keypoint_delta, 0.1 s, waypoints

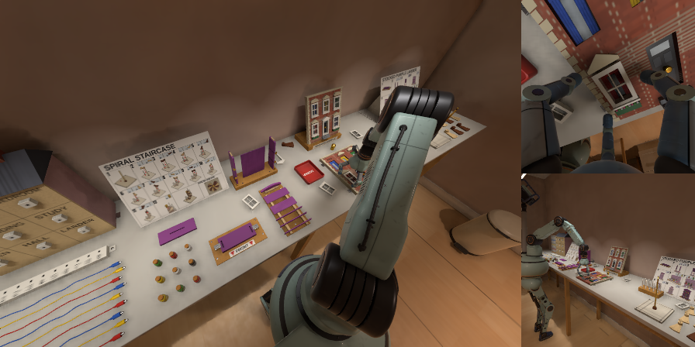R 461 701 551, 1 100 2, 86 0 -51, 92, tips 0 -51 147, 51 30 147, -46 26 147. Base. Camera 745, 0 78 63, 100 0 0

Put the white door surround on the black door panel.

R495487501505500499497500503t500499500i495497501m500500500 B500500500
